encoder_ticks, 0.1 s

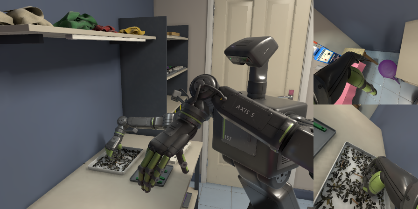R joints 7 60 18 48 88 -78 -79, 360 -651 24, 0 0 -100, 87 49 1, 4, tips 18 34 106, 18 61 108, 6 44 74, -10 40 66, -22 39 60. L joints 102 40 -73 110 72 -96 66, 489 133 362, 0 0 -100, -100 0 0, 96, tips 15 12 123, 21 -106 124, 4 -106 125, -13 -107 122, -28 -104 102. Torso joints 457. Base. Camera 748 575 662, -46 -85 -24, -88 48 -1
2125,2734,2256,2590,3051,1161,1151,4,18,34,106,18,61,108,6,44,74,-10,40,66,-22,39,60,3206,2503,1218,3295,2868,950,2796,96,15,12,123,21,-106,124,4,-106,125,-13,-107,122,-28,-104,102,457,0,0,2048

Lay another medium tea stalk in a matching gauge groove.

2120,2735,2259,2595,3052,1161,1154,4,18,33,107,18,61,108,6,44,73,-10,40,66,-22,39,60,3206,2503,1218,3295,2868,950,2796,96,15,12,123,21,-106,124,4,-106,125,-13,-107,122,-28,-104,102,457,0,0,2048
